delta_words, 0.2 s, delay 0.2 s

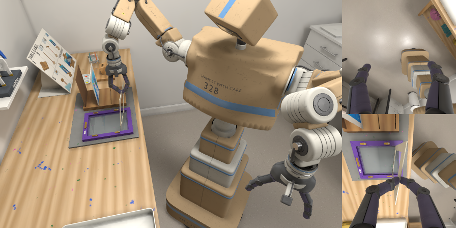R -237 639 862, 3 100 0, 99 -3 16, 0, tips 0 -5 144, 0 6 146. L 282 575 290, 0 100 0, -86 0 51, 126, tips 0 75 146, 0 -74 147. Base. Camera 857, 0 67 74, 100 0 0

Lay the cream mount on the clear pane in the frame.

R left 13 down 8 away 1 tipaway 2 ccw 4 tipright 7t500496500i500504500 L left 1 away 1 tipaway 0 B500500500
